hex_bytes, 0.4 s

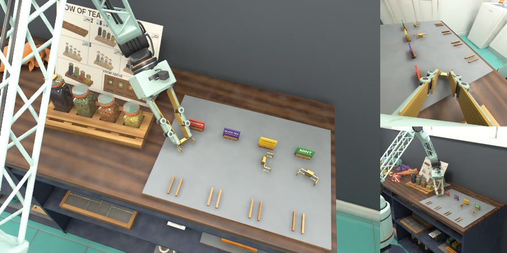R -3 790 590, 46 71 -54, -76 0 -65, 37. Base. Camera 1656, 3 78 62, 100 -4 0

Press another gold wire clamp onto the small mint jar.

800800800800800800EAA800800800
